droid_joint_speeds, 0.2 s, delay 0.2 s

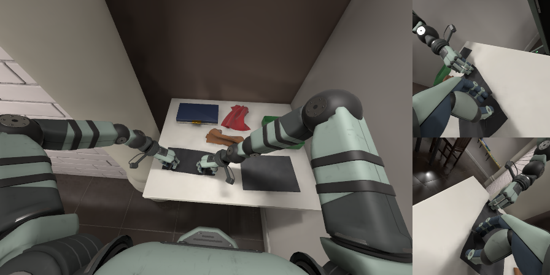R joints 109 3 25 105 -12 3 -77, 410 24 19, 0 2 -100, 16 99 2, 38, tips 12 13 105, 20 63 105, 5 64 105, -9 34 56. L joints 104 48 37 101 16 -25 -125, 424 194 19, 1 -2 -100, 3 100 -2, 17, tips 13 -25 105, 20 -55 105, 5 -55 105, -8 -34 55. Torso joints 788. Base. Head 5 54. Camera 128 8 671, 58 5 -81, 8 -100 0

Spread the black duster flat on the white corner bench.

[0.13, 0.02, 0.02, 0.03, 0.02, -0.10, 0.05, 0.55, 0.000, 0.000, 0.000, 0.000, 0.000, 0.000, 0.000, 0.000, 0.000, 0.000, 0.000, 0.000, 0.30, 0.22, -0.07, 0.25, 0.13, 0.04, 0.09, 0.56, 0.000, 0.034, 0.000, 0.000, -0.032, -0.002, 0.000, -0.032, 0.000, 0.000, 0.000, 0.000, 0.000, 0.000, 0.000, 0.00, 0.00, 0.00]
